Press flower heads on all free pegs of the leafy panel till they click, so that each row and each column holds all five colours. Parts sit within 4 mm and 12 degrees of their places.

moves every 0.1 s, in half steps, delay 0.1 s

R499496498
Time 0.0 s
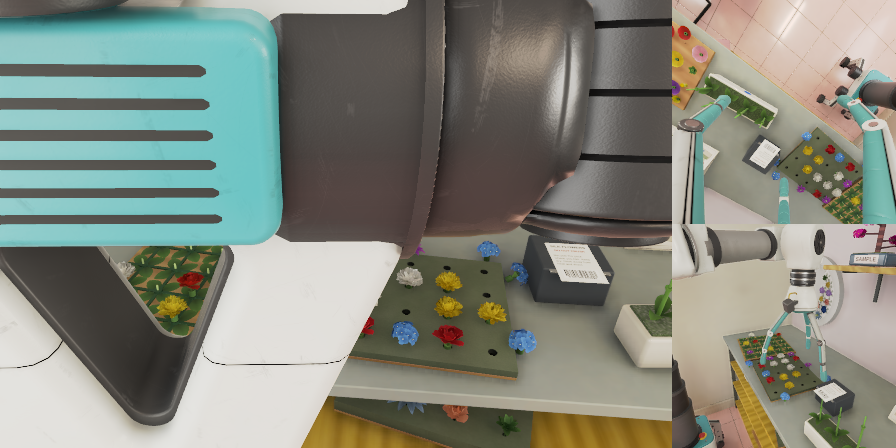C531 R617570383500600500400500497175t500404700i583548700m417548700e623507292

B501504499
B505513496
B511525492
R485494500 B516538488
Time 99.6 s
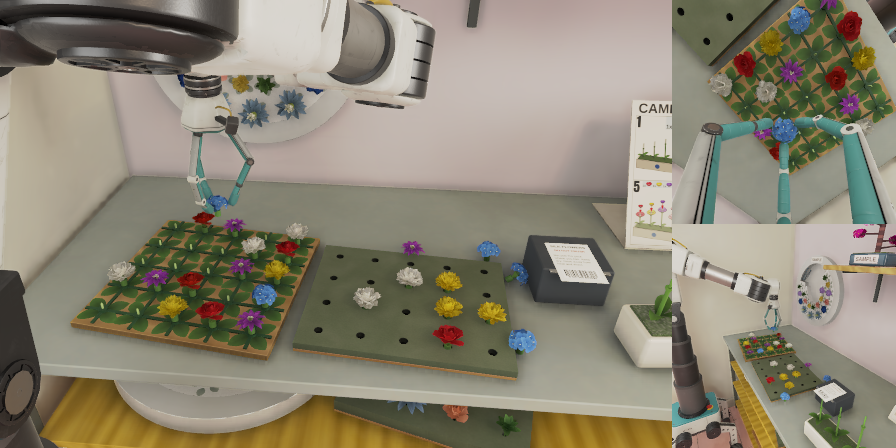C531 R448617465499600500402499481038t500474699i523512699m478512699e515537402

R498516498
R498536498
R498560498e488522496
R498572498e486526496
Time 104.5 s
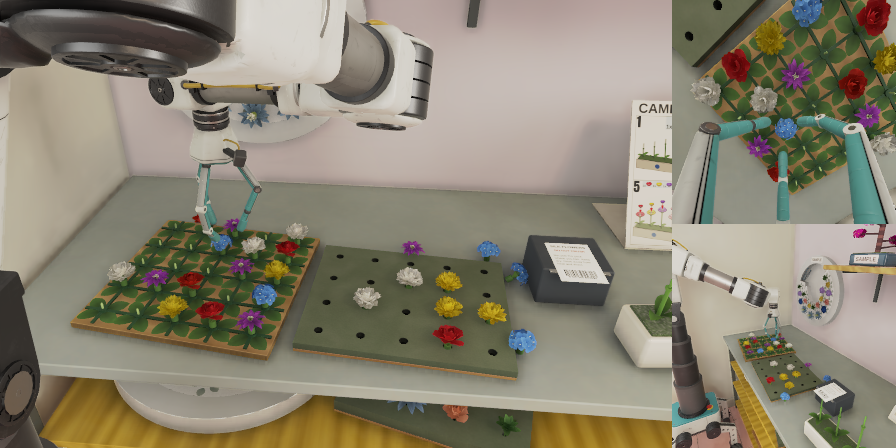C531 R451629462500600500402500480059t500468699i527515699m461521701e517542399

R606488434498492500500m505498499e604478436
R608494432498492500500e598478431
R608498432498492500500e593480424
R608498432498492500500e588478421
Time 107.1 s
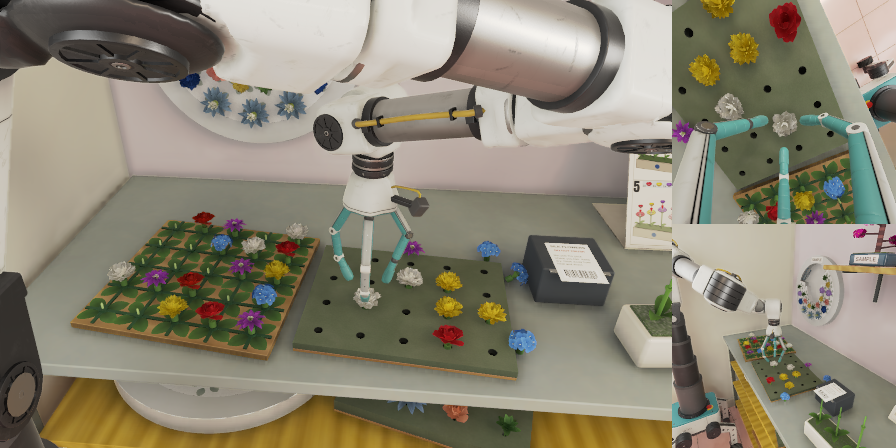C531 R515634425500600500408500461056t500466699i530517699m470517699e562529353

R498528498
R498516498
R498506500
hold
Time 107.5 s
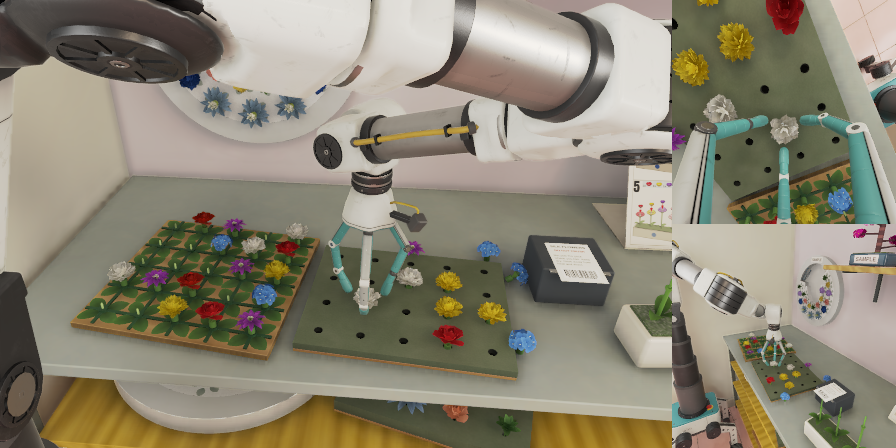C531 R515640425500600500408500461056t500466699i530517699m470517699e561531354

Rt500503500i498499500m502499500
Rt500502500i497498500
Rm502499500
Rt500501500
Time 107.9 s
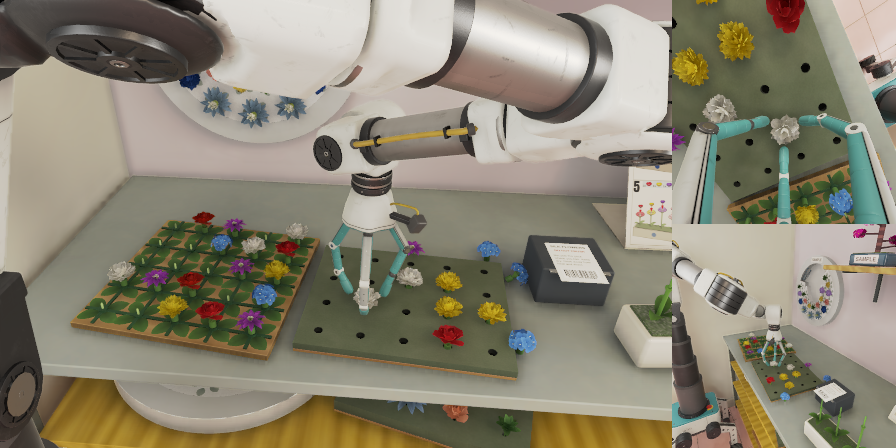C531 R515640425500600500408500461052t500468699i528516699m472516699e561532354

Rt500502500i498499500m502499500
Ri499499500
R498498498t500502500i497498500m502499500
Rm502499500
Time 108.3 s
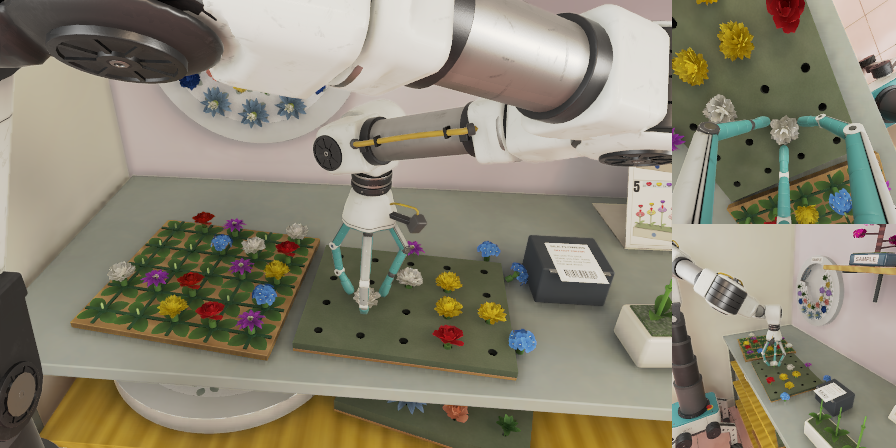C531 R515640425500600500408500461049t500469699i526515700m473515699e561532354

Rt500502500
Rm502499500
Ri497498499
hold
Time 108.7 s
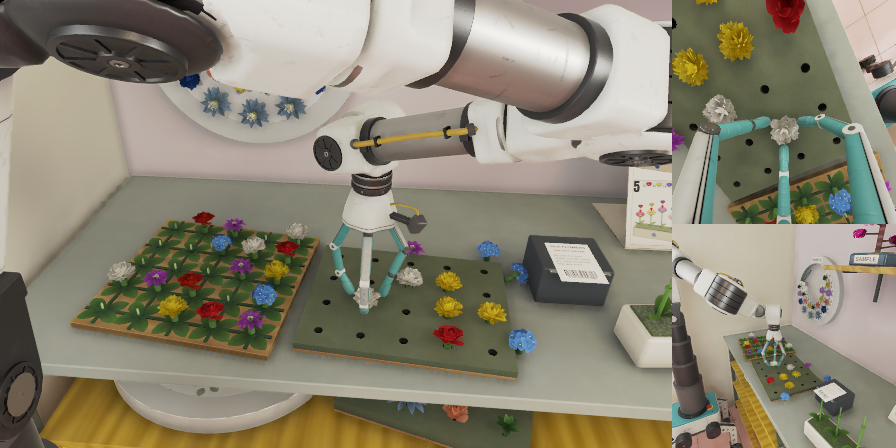C531 R515640425500600500408500461047t500470700i526515700m474515699e561532354

hold
R498486498
R498472498
R498450500i498499500
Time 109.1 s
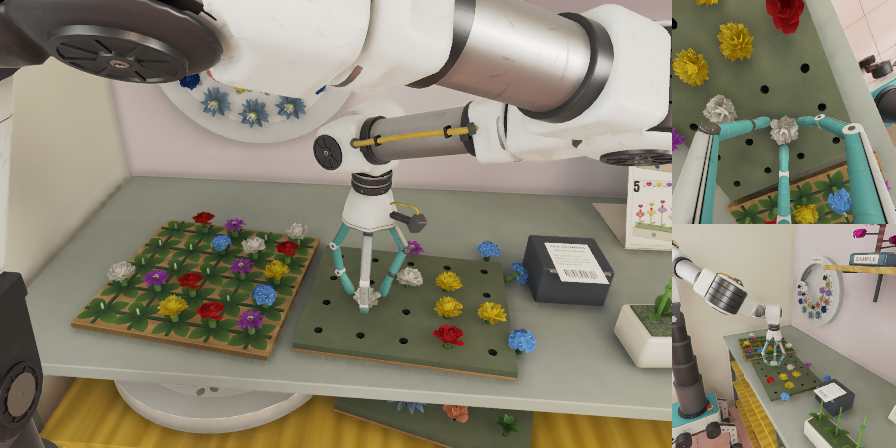C531 R515639425500600500408500461046t500470700i525515699m474515699e561531354

R494430499
R479410505500496500500e510464502
R460402512500490500500
R430416521500486500500i498498499
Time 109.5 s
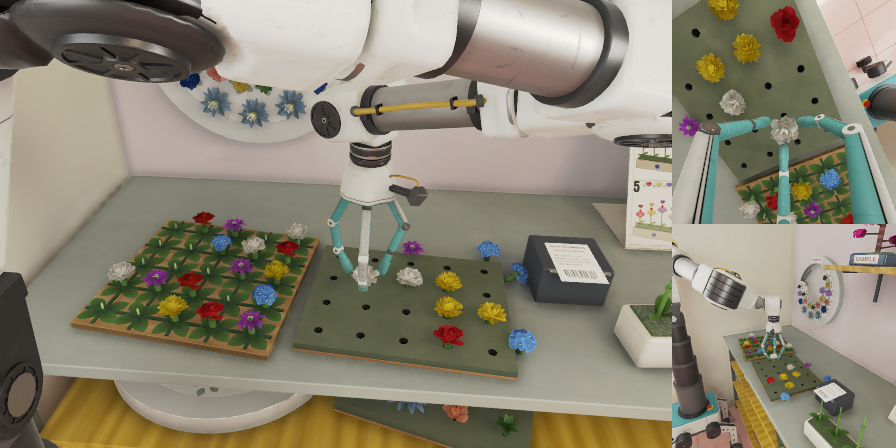C531 R513627426500600500408500460046t500470700i525515700m475515699e563527353

R404442529498486500500
R387468535498486500500
R381486536498488500500i498499500
R379494537500486500500
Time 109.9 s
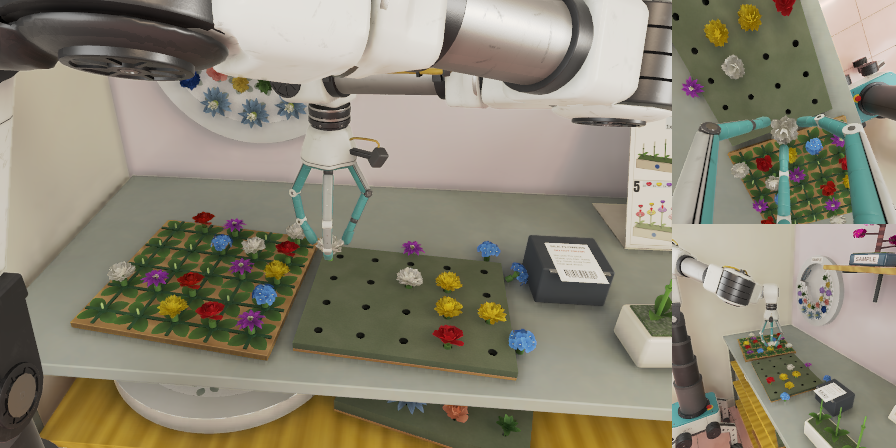C531 R497617431500600500412500452046t500470700i525514699m475515699e559527363

R379496537500486500500e436522583
R379498537502486500500e430520582
R379498537502488500500e427518579
R379498537502486500500
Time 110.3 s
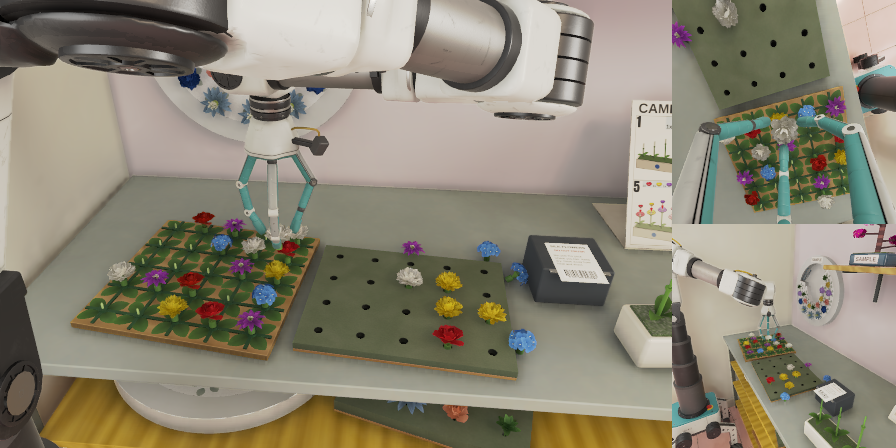C531 R473617439500600500417500444046t500470700i525514700m475515699e543532382

R381496536500486500500
R387498533500486500500
R398498530502488500500
R417498525502486500500
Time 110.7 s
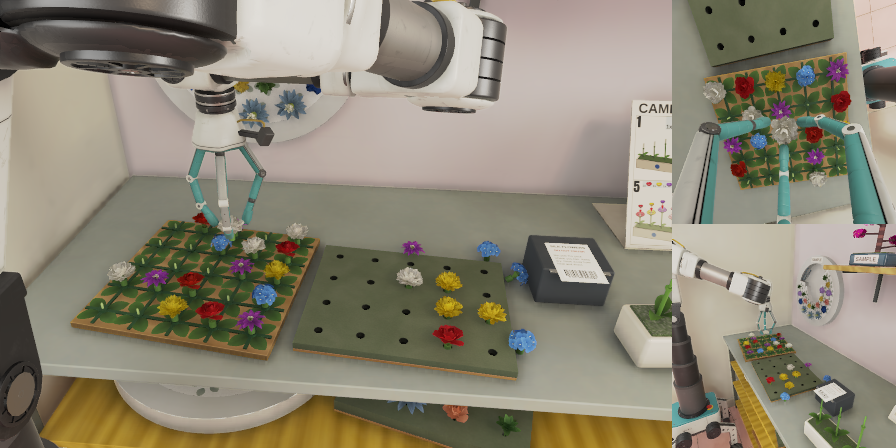C531 R452617445500600499422500437046t500470700i525514700m475515699e528535395

R438496518502486500500
R462498510500488502500m501499499
R477498504500492502500
hold
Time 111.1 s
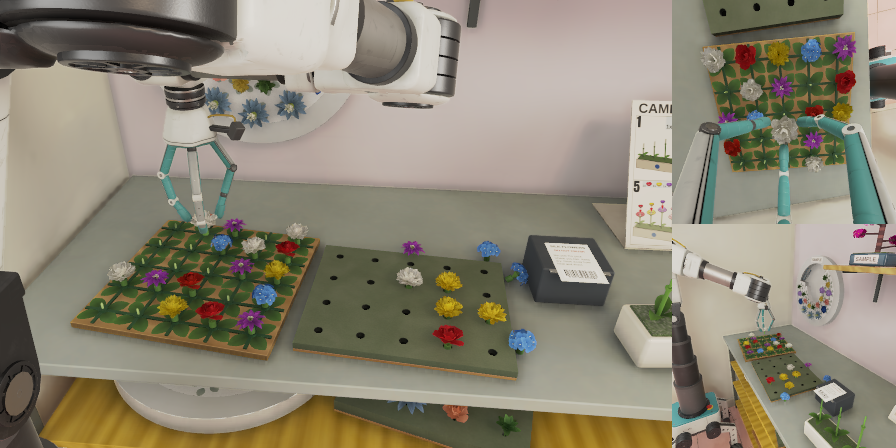C531 R444617448500600499427499432046t500470700i525514700m475514699e522536399

R494498499502498500500
hold
R498498498
hold
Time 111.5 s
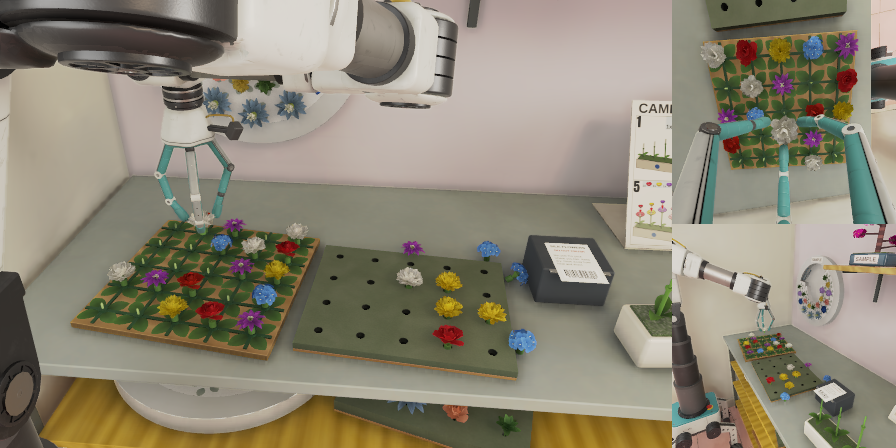C531 R443617449499600500428500431046t500470700i525514700m475514699e521536399

hold
Rm501500500
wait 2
R498516498
R498536498m501499500
R496562497
R498572498
